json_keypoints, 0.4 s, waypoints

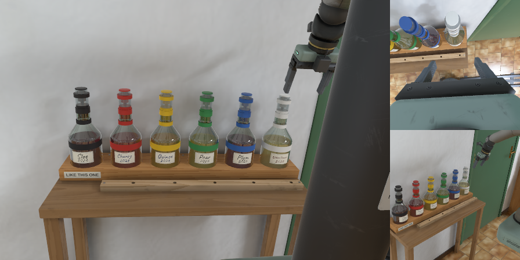R 542 -145 1071, 35 -1 -94, -3 -100 0, 90. Base. Camera -205 273 1228, 92 -14 -35, -13 -99 6
{"arm": {"points": [500.0, -144.1, 1183.2, 543.0, -90.4, 1070.6, 540.1, -200.2, 1070.7]}, "base": [0.0, 0.0, 0.000]}

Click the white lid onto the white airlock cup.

{"arm": {"points": [495.4, -143.0, 1183.0, 538.7, -90.6, 1070.1, 534.9, -199.6, 1070.6]}, "base": [-0.1, -0.5, 0.000]}
